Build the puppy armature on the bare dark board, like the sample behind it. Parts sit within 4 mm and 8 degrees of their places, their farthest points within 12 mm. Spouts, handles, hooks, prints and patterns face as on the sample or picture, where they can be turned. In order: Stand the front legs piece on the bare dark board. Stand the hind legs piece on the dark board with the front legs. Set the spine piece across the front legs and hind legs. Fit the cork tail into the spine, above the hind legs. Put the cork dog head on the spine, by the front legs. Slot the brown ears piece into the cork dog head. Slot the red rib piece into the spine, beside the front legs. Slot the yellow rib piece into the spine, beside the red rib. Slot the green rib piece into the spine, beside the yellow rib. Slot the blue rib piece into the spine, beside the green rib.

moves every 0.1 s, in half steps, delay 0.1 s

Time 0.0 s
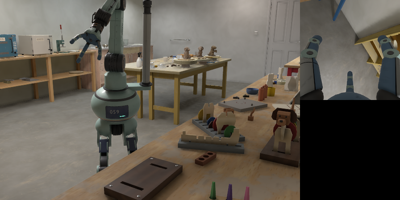C513 R421525597471569433404478518142t500418647i571541647m429541647e450455722

hold
R500506500
R500520500e500518500
R500536500e500536500
R499548503e502544499
R501548502e501540497
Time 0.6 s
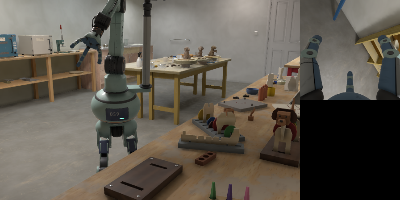C513 R421531598471569434404478518142t500418647i571541647m429541647e450459722

R501546497e500538496
R501542497e501538497
R500532500e503538501
R501518502e503534505
hold
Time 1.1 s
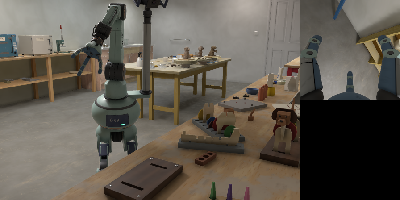C513 R421542598471569433404478518142t500418647i571541647m429541647e450472722

R500500500
hold
hold
hold
R500500500 B501499502
B504497507
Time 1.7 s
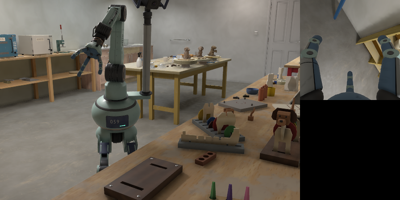C513 R421542598471569433404478518142t500418647i571541647m429541647e450472722

B508494514
B512491522
B516488531
B520485538
B523482544
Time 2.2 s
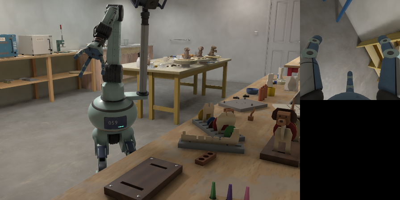C513 R426542589477569431403478510142t500418647i571541647m429541647e446472717

B527480551
B531478557
B534476563
B537474568
B539473571
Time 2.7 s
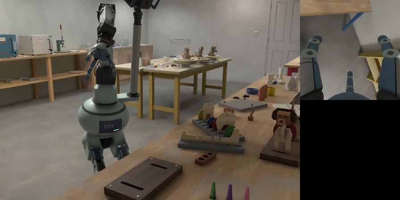C513 R443542569492569428403477490142t500418647i571541647m429541647e436472699

B541472575
B542471577
B544469581
B545469584
B545469582
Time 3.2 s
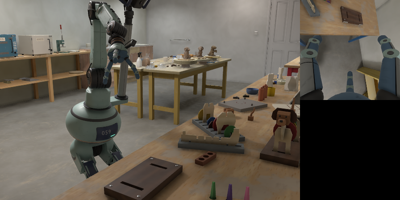C513 R472542548513569429410477462142t500418647i571541647m429541647e428472671

B545469582
B546469583
B544470580
B543470580
B541472576
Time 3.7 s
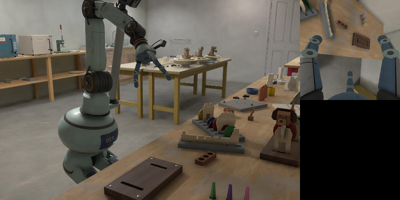C513 R509542536534569436426477436142t500418647i571541647m429541647e429472639

B539473572
B537474568
B534476563
B531478558
B527480551
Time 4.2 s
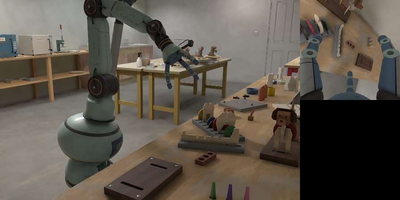C513 R541542535550569447445478419142t500418647i571541647m429541647e438472614

B524482545
B521485538
B516488531
B512490524
B508493516
